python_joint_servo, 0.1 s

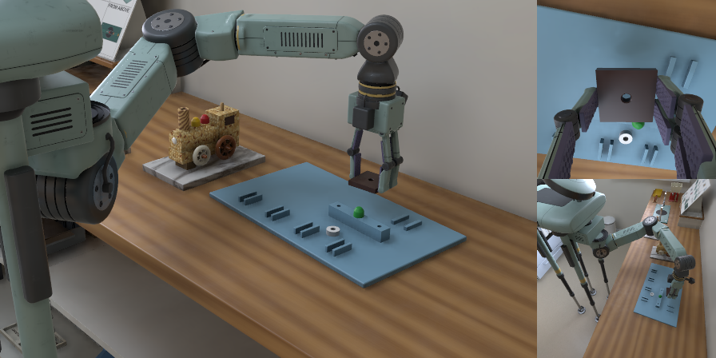R joints -37 110 86 92 70 93 -66, 743 -105 86, 0 0 -100, 18 -98 0, 57. Torso joints 617. Base. Camera -169 -967 632, 56 72 -41, 79 -62 1
arm.servo_j([-0.648, 1.924, 1.506, 1.607, 1.214, 1.620, -1.158])
arm.gripper.move(0.057)
torso.move(0.617)
base.move(0.000, 0.000, 0.000)

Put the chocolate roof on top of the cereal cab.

arm.servo_j([-0.710, 1.943, 1.471, 1.620, 1.192, 1.648, -1.113])
arm.gripper.move(0.054)
